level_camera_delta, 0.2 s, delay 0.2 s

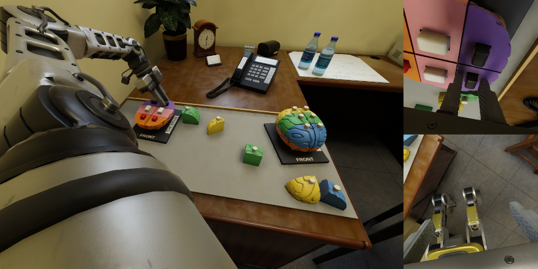R 307 129 -64, 0 100 0, 58 0 -81, 110. L -152 389 582, 44 89 -11, 24 0 97, 24. Base. Head 54 45. Camera 1232, 0 71 71, 100 0 0

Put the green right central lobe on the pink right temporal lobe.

R500500500 L539456491506516520500 B500500500
